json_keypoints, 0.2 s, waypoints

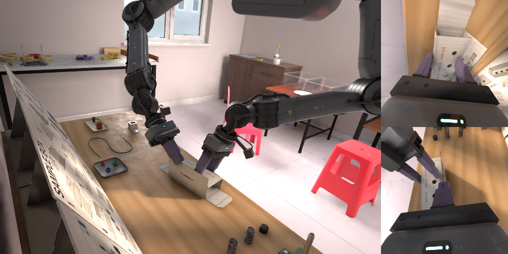R 381 -42 880, 0 79 -62, 100 0 -1, 1. L 328 23 846, 31 -21 -93, 95 1 32, 54. Base. Camera 861 403 1285, -70 -59 -41, -68 73 9
{"right": {"points": [381.5, -136.4, 954.4, 370.8, -41.9, 880.5, 391.4, -42.0, 880.3]}, "left": {"points": [290.7, 48.4, 957.0, 363.2, 23.1, 857.6, 292.7, 22.6, 834.1]}, "base": [0.0, 0.0, 0.000]}

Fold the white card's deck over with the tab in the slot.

{"right": {"points": [384.1, -136.9, 953.0, 371.3, -42.9, 878.7, 391.3, -42.8, 878.2]}, "left": {"points": [295.7, 48.6, 957.1, 367.8, 23.2, 857.5, 297.7, 22.8, 834.2]}, "base": [0.1, 0.0, 0.000]}
